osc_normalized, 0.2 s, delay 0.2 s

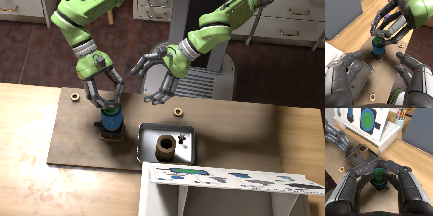R 652 -232 987, 53 55 -65, 72 -69 1, 0, tips 19 -5 143, 18 4 142, -18 14 146, -18 -16 146. L 590 -151 1004, 40 -62 -67, -84 -55 1, 78, tips 18 47 147, 18 -47 147, -18 -48 147, -18 47 146. Camera 1272 -71 2021, -52 -2 -85, -16 99 7

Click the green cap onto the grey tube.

[0.001, -0.002, 0.030, 0.000, 0.000, 0.000, 0.98, 0.000, -0.207, 0.087, 0.000, 0.250, 0.125, 0.000, 0.263, 0.144, 0.000, -0.256, 0.144, 0.005, -0.002, -0.004, 0.000, 0.000, 0.000, -0.24, 0.000, 0.000, 0.000, 0.000, 0.000, 0.000, 0.000, 0.000, 0.000, 0.000, 0.000, 0.000]
